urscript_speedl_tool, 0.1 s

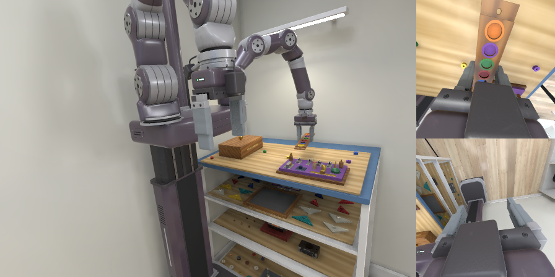R 21 90 383, 0 100 0, -65 0 -76, 94. L 472 297 1012, 0 100 0, 78 0 -62, 48. Base. Camera 405, -3 23 97, 99 11 0

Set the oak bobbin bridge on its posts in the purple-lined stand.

speedl(in_tool([0.000, 0.000, 0.000, 0.00, 0.00, 0.00]), a=5) # right
rq_move(0) # right
speedl(in_tool([-0.115, 0.097, -0.006, 0.12, -0.02, 1.75]), a=5) # left
rq_move(151) # left
set_base([0.000, 0.000, 0.00])
